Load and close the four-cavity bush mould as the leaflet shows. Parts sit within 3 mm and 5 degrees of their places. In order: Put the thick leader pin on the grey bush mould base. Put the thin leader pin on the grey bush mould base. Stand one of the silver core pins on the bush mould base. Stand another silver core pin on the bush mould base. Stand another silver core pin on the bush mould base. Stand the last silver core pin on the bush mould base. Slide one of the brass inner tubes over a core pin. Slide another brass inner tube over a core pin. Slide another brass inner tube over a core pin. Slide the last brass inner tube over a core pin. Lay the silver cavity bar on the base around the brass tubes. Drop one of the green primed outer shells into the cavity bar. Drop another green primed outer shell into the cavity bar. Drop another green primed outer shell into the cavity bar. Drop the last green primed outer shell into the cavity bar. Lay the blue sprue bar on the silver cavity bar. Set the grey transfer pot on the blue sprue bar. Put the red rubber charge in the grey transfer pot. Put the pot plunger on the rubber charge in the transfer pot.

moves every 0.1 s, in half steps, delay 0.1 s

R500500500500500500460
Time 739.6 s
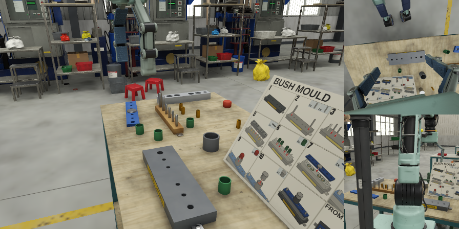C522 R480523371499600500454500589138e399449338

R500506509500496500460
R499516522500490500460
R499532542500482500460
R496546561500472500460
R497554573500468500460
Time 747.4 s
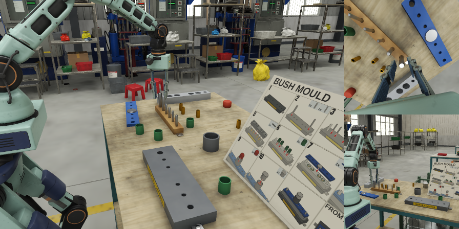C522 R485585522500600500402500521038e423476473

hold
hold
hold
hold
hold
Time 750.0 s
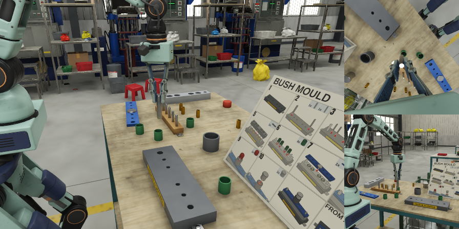C522 R488566443500600501402500521017e410456436

R504526395
R503526403497500499500
R502520425
R501514447e512506493
R502508469
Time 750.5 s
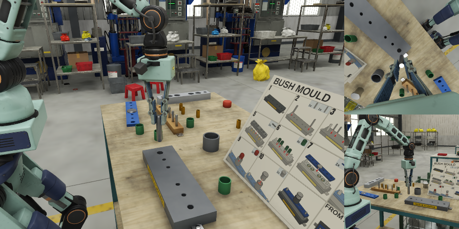C522 R488572418500600500402500521017e414457430

R502502484
hold
hold
hold
hold
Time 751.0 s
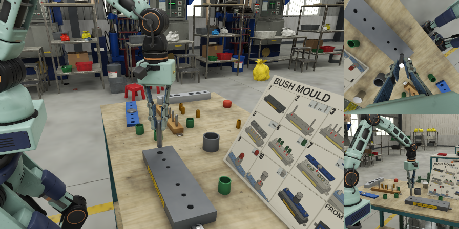C522 R489573415500600500402500521017e414458430

hold
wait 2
R498514501502500499500
R498528501
R500532500
R500528500
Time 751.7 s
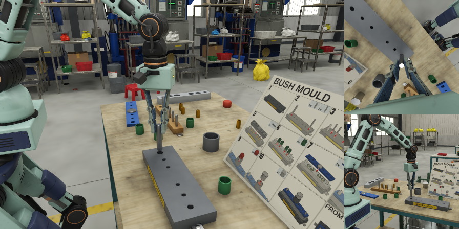C522 R488578415500600501402500521017e416459430

R500524500
R500522500
R500518500
R500510500
R500502500
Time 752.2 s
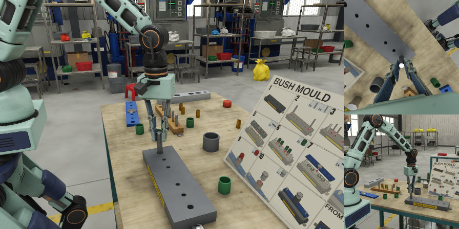C522 R488583415500600501402500521017e419460429

R500502500
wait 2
R500502500502500499511
hold
R500502500500500500500
hold
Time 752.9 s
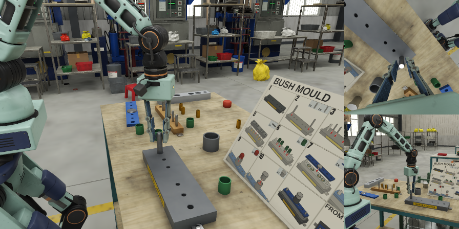C522 R488583415501600501402500521028e419461429

hold
hold
hold
hold
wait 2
R500482500
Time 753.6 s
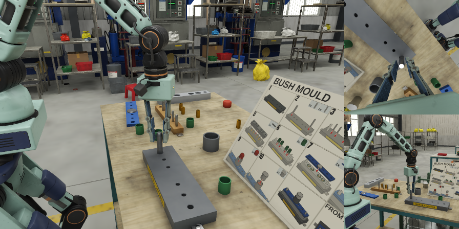C522 R488584415501600501402500521028e419461429

R500464500
R500456504
R499460513500500500505
R499470542
R499480572
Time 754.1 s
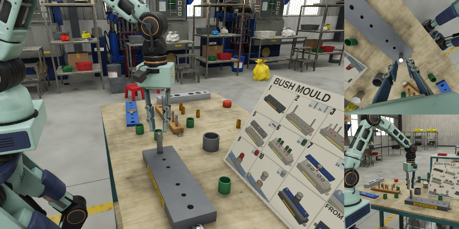C522 R488574419501600501402501521033e414457431

R500488596
R501494607
R501498607
R502498608501500502500
R501496611
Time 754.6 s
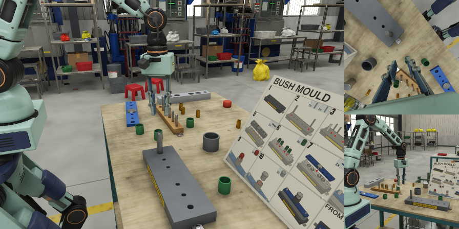C522 R489572447500600501402500521033e413457440

R499496607
R499496607
R499496607
R500496609
R500496609
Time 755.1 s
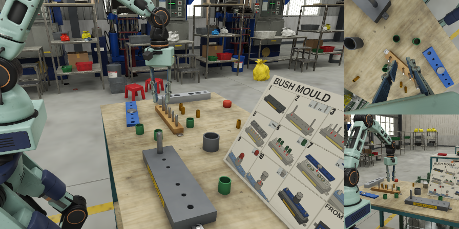C522 R489571476500600500402500521033e415460450

R501496607500500500500
R501496607
R499500603e512526552
R500504594
R500510570
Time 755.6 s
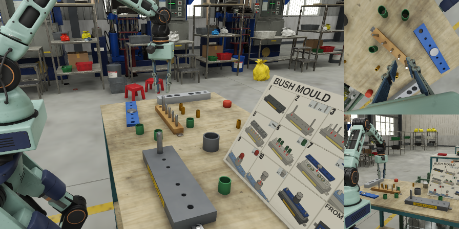C522 R489570504500600499402500521033e419467463

R501514548
R501514523
R500510509
R500504500
hold
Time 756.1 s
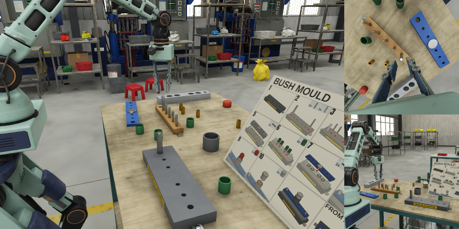C522 R489573511500600500402500521033e421470466

hold
hold
hold
R500512500
R500526500
R502540499
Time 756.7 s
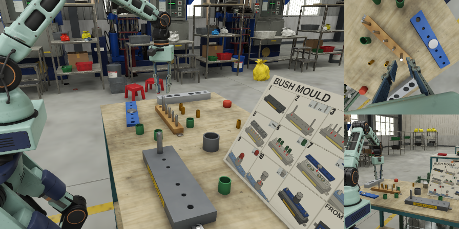C522 R489576511500600500402500521033e421471467

R501544497
R501540497
R499528498
R500514500
hold
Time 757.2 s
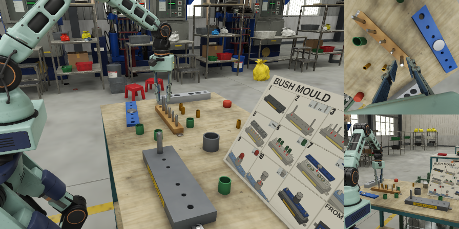C522 R489585510500600500402500521033e424473468

hold
R500500500500502500473
hold
R500500500500500500500
hold
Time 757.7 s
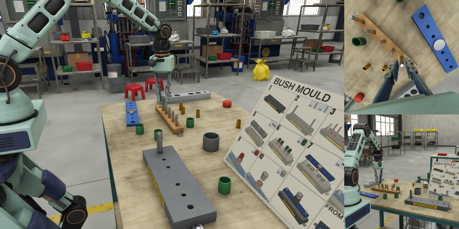C522 R489585510500600500402500521012e424473468

hold
hold
hold
hold
R500480500
R499456498
